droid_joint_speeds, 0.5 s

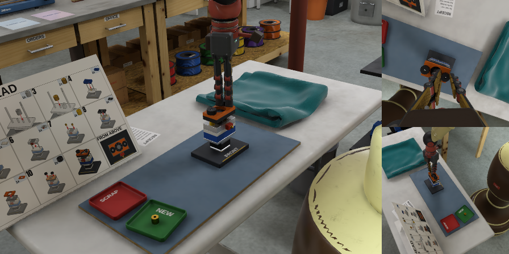R joints 32 26 29 84 0 40 -49, 549 -328 165, 0 0 -100, 28 -96 0, 23. Torso joints 247. Camera 4 551 631, 53 -70 -47, -81 -58 -6

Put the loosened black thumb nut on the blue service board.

[0.00, 0.00, 0.00, -0.01, 0.01, 0.01, -2.13, 0.87, 0.000]
